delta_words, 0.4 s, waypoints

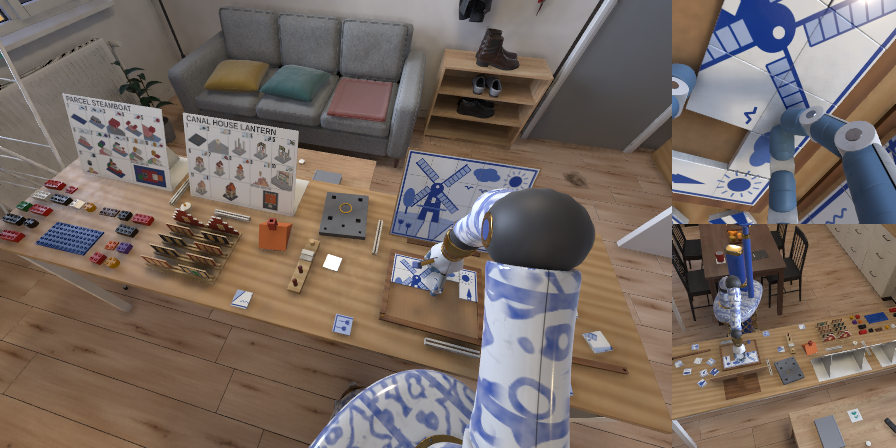R 305 750 378, 5 99 15, 25 -15 96, 41, tips 0 -72 147, 6 2 146, -6 2 146. Base. Head 45 54. Camera 789, 0 81 59, 100 0 0

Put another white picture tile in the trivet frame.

R left 1 up 2 near 7 tipaway 0 close 15t500499500i496499498m505499498 B500500500
